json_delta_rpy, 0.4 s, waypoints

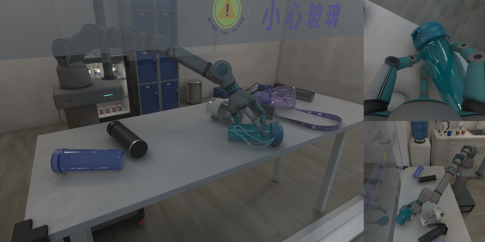R 740 604 37, 58 28 -77, 7 -95 -30, 65, tips 0 -22 179, 72 42 181, -19 11 179. Camera 1314 -37 434, -82 42 -40, 46 89 -2

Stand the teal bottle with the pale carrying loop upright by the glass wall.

{"arm": {"position": {"x": 0.0, "y": 0.0, "z": 0.1}, "grip": 0.27, "thumb": {"thumb_x": 0.0, "thumb_y": 0.1, "thumb_z": 0.0}, "index": {"index_x": -5.0, "index_y": -2.9, "index_z": 0.0}, "middle": {"middle_x": 3.3, "middle_y": 0.8, "middle_z": -0.8}}}
